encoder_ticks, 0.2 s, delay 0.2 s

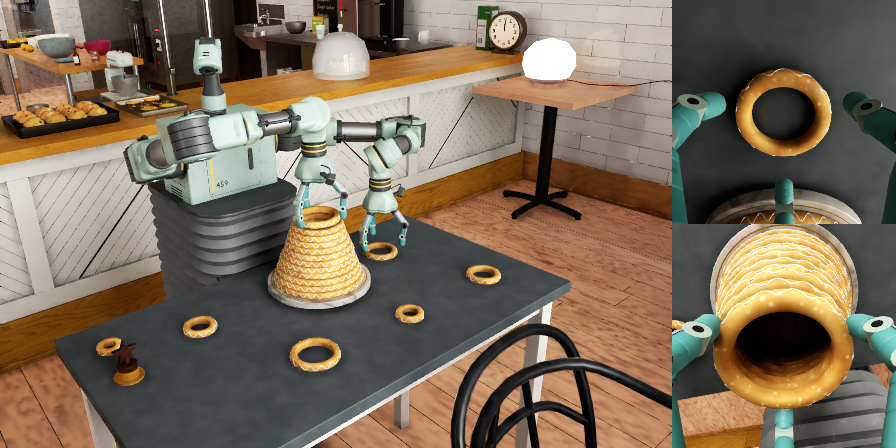R joints 112 8 -92 97 -103 107 8, 419 42 195, 0 0 -100, -68 -73 0, 107, tips 0 -62 147, 54 31 147, -52 30 147. L joints 83 60 -84 127 -130 113 67, 390 274 44, 0 0 -100, 80 60 0, 104, tips 0 60 147, 51 -30 147, -52 -30 147. Torso joints 270. Base. Camera 1534 -763 759, -73 56 -40, 62 78 -3
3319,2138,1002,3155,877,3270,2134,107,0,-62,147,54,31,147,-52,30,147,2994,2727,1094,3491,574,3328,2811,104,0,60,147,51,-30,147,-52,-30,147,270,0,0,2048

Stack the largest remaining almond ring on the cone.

3315,2138,1002,3160,875,3267,2141,92,0,-53,147,40,23,147,-37,23,146,2993,2726,1094,3492,574,3328,2813,104,0,60,147,52,-30,147,-52,-30,147,270,0,0,2048
